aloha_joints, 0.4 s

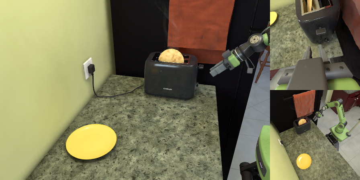R joints 72 30 -6 113 -51 17 -50, 319 -328 152, 72 3 -69, -2 -100 -6, 27. Torso joints 251. Camera 382 751 678, 25 -82 -52, -96 -28 -3
[1.259, 0.523, -0.106, 1.977, -0.892, 0.291, -0.871, 0.29, 0.251]

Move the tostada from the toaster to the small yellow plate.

[1.248, 0.458, -0.012, 1.671, -0.973, 0.503, -0.432, 0.56, 0.251]
